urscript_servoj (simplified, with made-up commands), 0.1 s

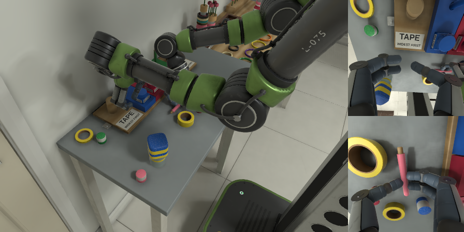R joints -28 26 48 21 -107 30, 474 36 8, 2 4 -100, 100 -4 2, 6, tips 0 -14 127, 12 9 129, -12 9 130. L joints 6 14 83 41 -99 90, 556 203 112, 1 0 -100, 0 -100 0, 17, tips 0 18 129, 12 -17 130, -12 -16 130. Torso joints 803. Base. Camera 135 650 689, 35 -59 -72, -84 -53 3
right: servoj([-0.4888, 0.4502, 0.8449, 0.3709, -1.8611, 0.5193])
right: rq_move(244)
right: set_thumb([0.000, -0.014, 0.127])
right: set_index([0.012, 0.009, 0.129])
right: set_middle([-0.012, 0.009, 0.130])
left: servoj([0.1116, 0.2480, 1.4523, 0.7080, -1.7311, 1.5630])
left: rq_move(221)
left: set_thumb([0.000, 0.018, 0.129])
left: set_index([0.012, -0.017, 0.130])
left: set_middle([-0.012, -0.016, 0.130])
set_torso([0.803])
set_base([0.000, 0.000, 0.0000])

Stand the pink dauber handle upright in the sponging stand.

right: servoj([-0.3782, 0.2772, 1.1824, 0.4542, -1.8447, 0.1848])
right: rq_move(255)
right: set_thumb([0.000, -0.006, 0.123])
right: set_index([0.012, 0.004, 0.126])
right: set_middle([-0.012, 0.002, 0.126])
left: servoj([0.1207, 0.1442, 1.5874, 0.8042, -1.7581, 1.4040])
left: rq_move(220)
left: set_thumb([0.000, 0.018, 0.130])
left: set_middle([-0.012, -0.017, 0.131])
